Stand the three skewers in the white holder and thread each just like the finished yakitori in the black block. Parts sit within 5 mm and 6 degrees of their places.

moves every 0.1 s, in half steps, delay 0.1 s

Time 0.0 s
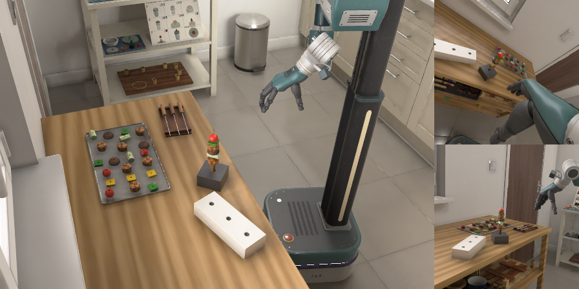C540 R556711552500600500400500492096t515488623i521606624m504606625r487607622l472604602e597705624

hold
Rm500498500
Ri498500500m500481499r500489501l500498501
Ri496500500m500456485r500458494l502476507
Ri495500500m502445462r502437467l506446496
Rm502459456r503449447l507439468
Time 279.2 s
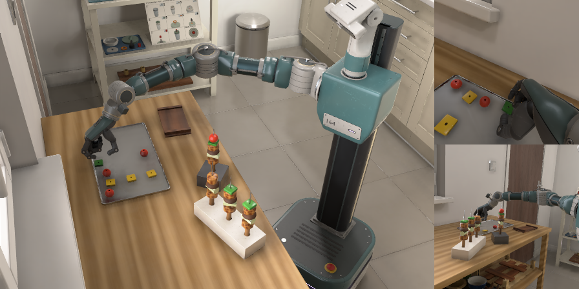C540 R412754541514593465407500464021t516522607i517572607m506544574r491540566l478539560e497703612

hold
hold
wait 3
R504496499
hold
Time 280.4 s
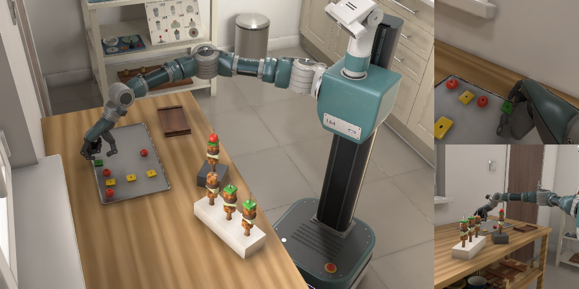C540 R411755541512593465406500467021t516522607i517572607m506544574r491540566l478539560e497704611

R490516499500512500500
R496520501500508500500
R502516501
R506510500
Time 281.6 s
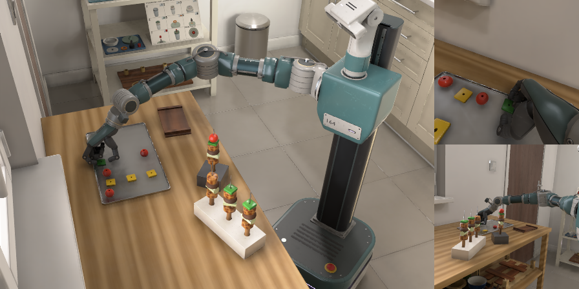C540 R412761542510593464403500474022t516522607i517572607m506544574r491540566l478539560e497705613

hold
hold
R504498499t501505500i501495501
R506498500
Ri501495500
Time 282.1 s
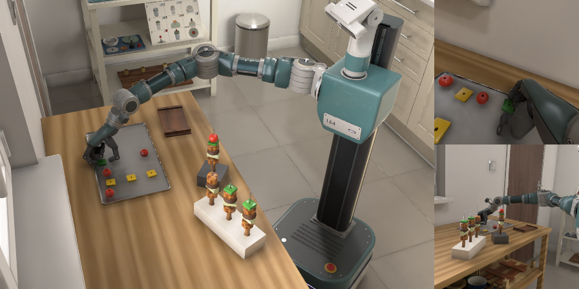C540 R412761542510593464403501474020t517523607i517571607m506544574r491540566l478539560e498705613

Ri500495500
Rt500501500i500495500
Rt500499500i500499500
Rt499500499i500498499m500500499r500500499l501501499
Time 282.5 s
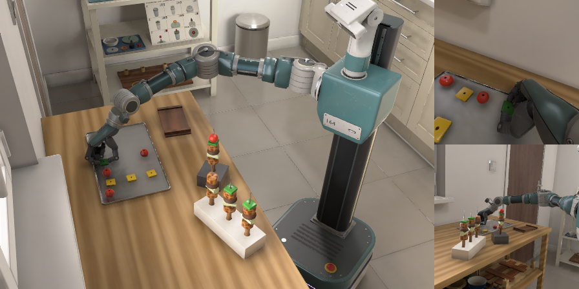C540 R412761542510593464403501474014t517526607i517565608m506544574r491540566l478539560e498705614

Rt500502498i501498498m500500497r500500497l501500497
Rt500503498i501496498l501500497
R504496501t500504499m500500497r499500497l500500497
R504490501m500500497r499500497l500500497
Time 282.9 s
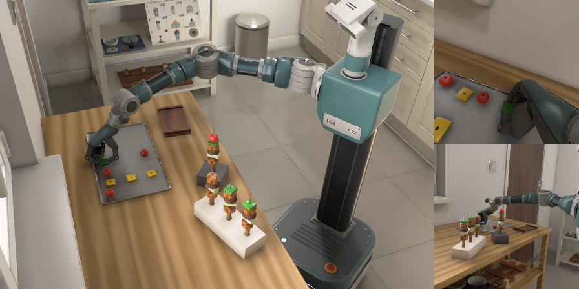C540 R412761542510593464403501474013t517527606i518565608m506544572r491540564l479539557e498705614

R504480499t500501500i500497499m500500497
R513466494499500502500m500500497r500501498l500501499
R526454485499498502500t500501499m500500499e501480509
R546446475500494500500
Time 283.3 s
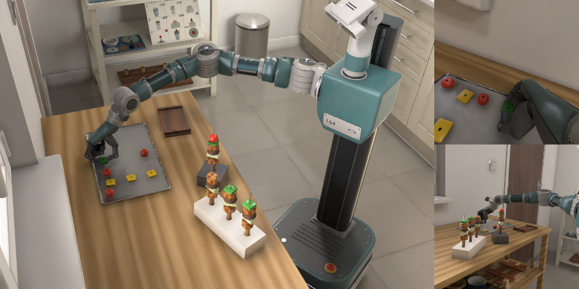C540 R413758541510593464403500474013t517527607i518565608m506544568r490540561l479539555e498704615

R565442465500490500500
R580444455500488500500
R590446450500488500500
R593446449500486500500
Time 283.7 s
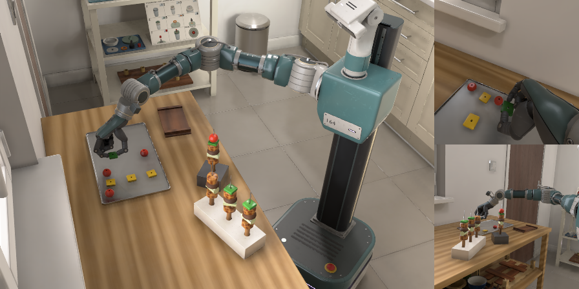C540 R425747535512593464405500468013t518527607i517565608m506544568r490541560l478540555e500699620

R593448449500486500500
R593448449500486500500e503482503
R594448447500486500500t500502499i501496499
R594446447500486500500m500500499r500500499l500500499
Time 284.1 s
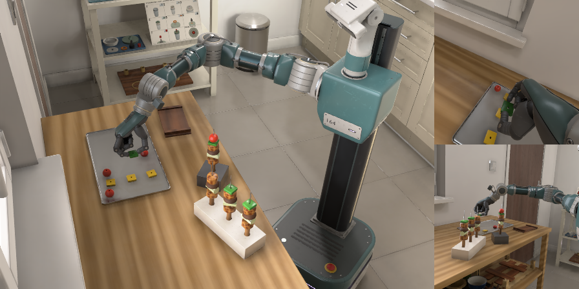C540 R444736524515593466409500459013t518527607i517565608m506544568r490541560l478540555e501697622

R594448447501486498500
R593446449499486497500r500501499
R593448449500486500500m500500499r500501499l501501499e497474478
R593446449500486500500r500501499e497470472
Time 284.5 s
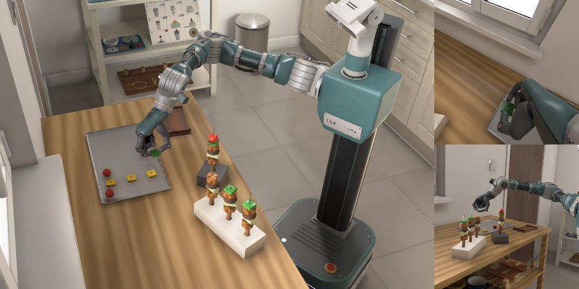C540 R463726513519593468413500450013t518527607i518565608m506544567r490541560l478540554e500693619

R596448448500486500500e496470467
R594448447498486499500t499501499i500497499e498470463
R591448448500486500500m500500501r500499501l500499501
R585452453500486500500
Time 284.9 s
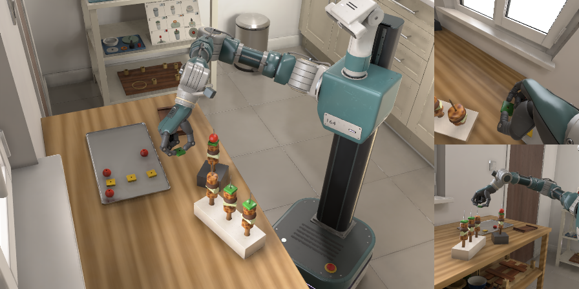C540 R482715503522593469419500442013t518527607i518565608m506544566r490542559l479541553e500687613

R578458456500488500500t500501499
R557468468498492499500
R538478481
R520488492500498500500
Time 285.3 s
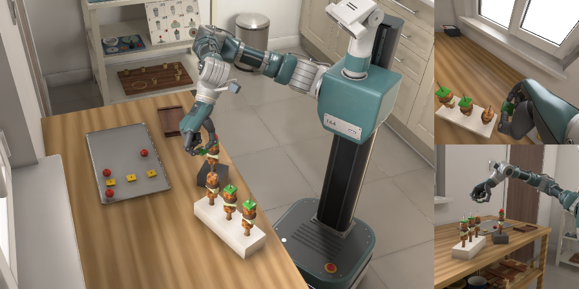C540 R498707494524593471424500435013t517527607i517565608m506544567r490541560l478540554e500681604

R509496497500498500500
hold
hold
hold
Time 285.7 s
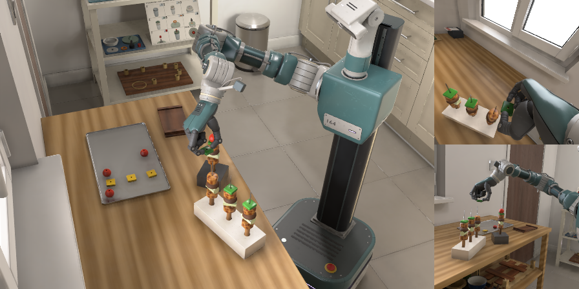C540 R500705493524593471424500435013t517527607i517565608m506544567r490541560l478540554e500680603

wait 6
R502500501
hold
hold
hold
R506498496500498500500
R511498491
R518498483500496500500e501490485
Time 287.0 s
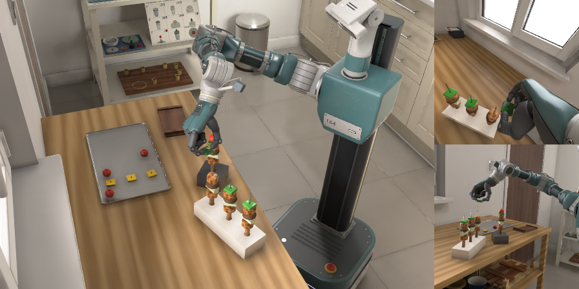C540 R500706492525593472425500434013t517527607i517565608m506544567r490541560l478540554e500680603

R522500478500494500500
R520502479500494500500
R516508484
R509510492
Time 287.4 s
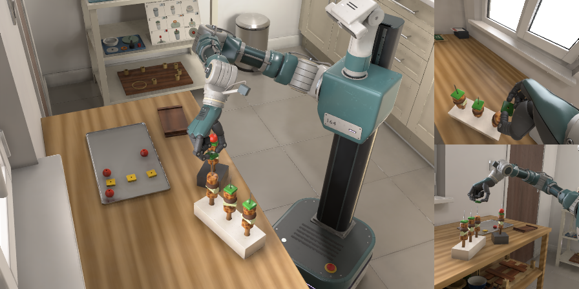C540 R504706488526593473427500431013t517527607i517565608m506544567r490541560l478540554e500679600

R505516497
R502520501
R502528501
R504538501
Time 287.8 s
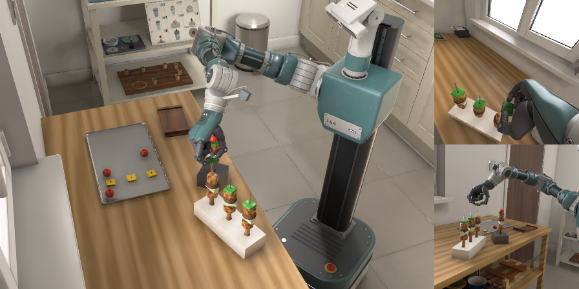C540 R504710488526593473427500432013t517527607i517565608m506544567r490541560l478540554e499680599

R504546501500498500500
R504548501
R504542501e498510506
R504528501e499506502
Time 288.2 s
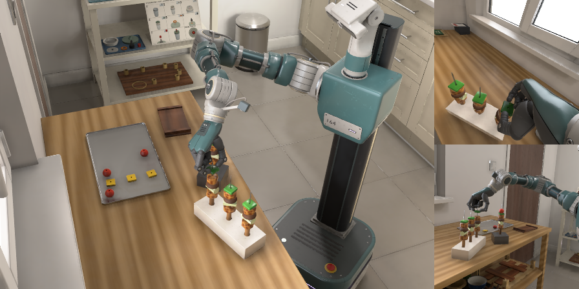C540 R504719488526593473428500431013t517527607i517565608m506544567r490541560l478540554e498683600

R502512501e499504502
hold
hold
hold
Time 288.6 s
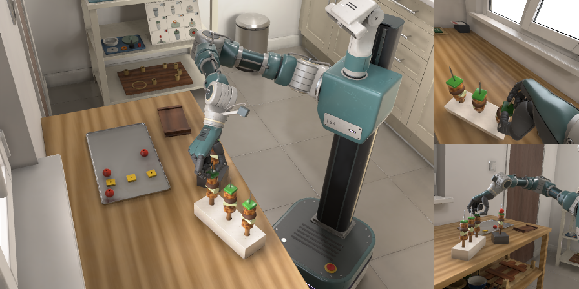C540 R504722488526593473428500431013t517527607i517565608m506544567r490541560l478540554e498684600

R504500499i500498499
Rt499500500i500499500
Rt500499500i500501500
R502496501t500498500i500502500
R502486501t500497500i500503500
R501470503t499495500i499506500m500500502r500500502l500500502
